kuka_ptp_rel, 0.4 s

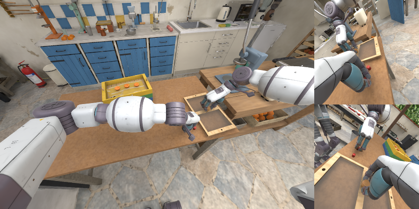R joints 93 81 -86 102 121 -60 -81, 560 -439 50, 1 0 -100, 6 100 0, 17, tips 21 35 153, 30 75 154, 6 70 155. L joints 92 15 -94 120 41 -65 44, 447 -246 41, 0 0 -100, -41 91 0, 3, tips 22 -45 153, 30 -63 153, 5 -73 155. Torso joints 448. Base. Head -12 50. Camera 207 -16 599, 63 -13 -77, -21 -98 0

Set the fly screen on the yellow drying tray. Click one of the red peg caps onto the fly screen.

R: PTP_REL {A1 0.69, A2 0.41, A3 0.50, A4 0.54, A5 -0.01, A6 -0.90, A7 0.79}
R: GRIP(2.1)
R: SET_thumb({thumb_x 1.3, thumb_y 6.1, thumb_z -2.5})
R: SET_index({index_x -0.2, index_y -4.5, index_z -2.4})
R: SET_middle({middle_x 0.8, middle_y -1.6, middle_z -0.8})
L: PTP_REL {A1 1.60, A2 1.48, A3 0.91, A4 1.94, A5 1.27, A6 -1.10, A7 1.29}
L: GRIP(0.0)
